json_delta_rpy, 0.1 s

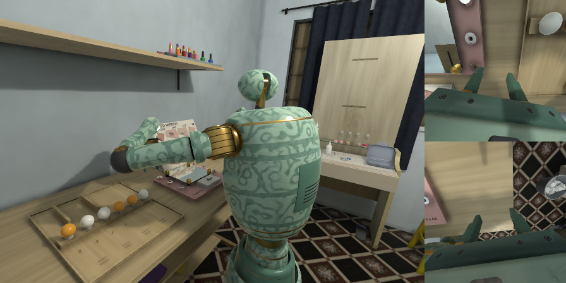R 457 -305 144, 0 -1 -100, 34 -94 1, 62. L 507 287 107, 0 1 -100, 2 100 1, 50. Base. Camera -356 683 500, 71 -65 -26, -67 -74 5

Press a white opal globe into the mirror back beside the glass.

{"left": {"position": {"x": -6.1, "y": 17.7, "z": 0.2}, "rotation": {"roll": 0.1, "pitch": -0.1, "yaw": 8.8}}}
